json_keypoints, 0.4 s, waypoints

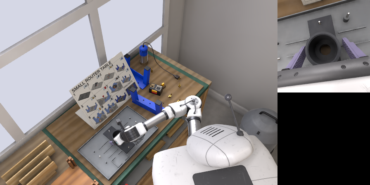R 592 334 52, 46 36 -81, 62 -79 0, 95. Base. Camera -170 291 1392, 62 -8 -78, -17 -98 -4
{"arm": {"points": [537.1, 291.6, 149.9, 556.4, 379.4, 51.9, 627.3, 289.4, 52.3]}, "base": [0.0, 0.0, 0.000]}

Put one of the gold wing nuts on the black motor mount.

{"arm": {"points": [538.8, 281.7, 206.8, 557.6, 370.5, 109.5, 625.1, 277.7, 105.7]}, "base": [0.0, 0.1, 0.000]}
